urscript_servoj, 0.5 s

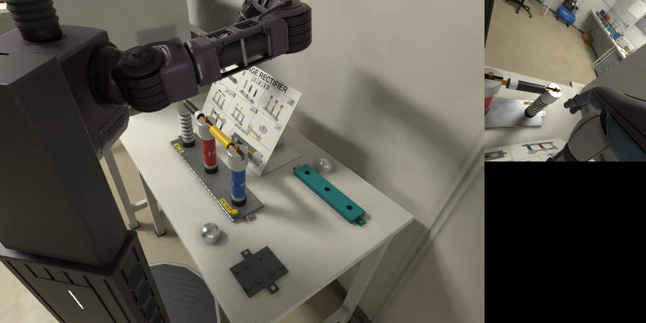R joints 105 56 -105 84 132 -76 -74, 487 -220 309, 1 -3 -100, -11 99 -3, 81, tips 13 -9 104, 20 87 105, 6 87 105, -8 34 55, -18 33 50. Torso joints 711. Base. Camera -405 -435 701, 74 15 -66, 19 -98 -1
servoj([1.8325, 0.9701, -1.8375, 1.4665, 2.3035, -1.3336, -1.2869])
rq_move(0)
set_thumb([0.013, -0.009, 0.104])
set_index([0.020, 0.087, 0.105])
set_middle([0.006, 0.087, 0.105])
set_ring([-0.008, 0.034, 0.055])
set_little([-0.018, 0.033, 0.050])
set_torso([0.711])
set_base([0.000, 0.000, 0.0000])

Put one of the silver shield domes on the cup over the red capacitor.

servoj([1.8290, 1.0394, -1.8165, 1.2040, 2.2626, -1.3453, -1.2083])
set_thumb([0.013, -0.010, 0.104])
set_index([0.019, 0.087, 0.104])
set_middle([0.006, 0.088, 0.105])
set_little([-0.018, 0.034, 0.050])
set_base([0.000, 0.000, 0.0001])
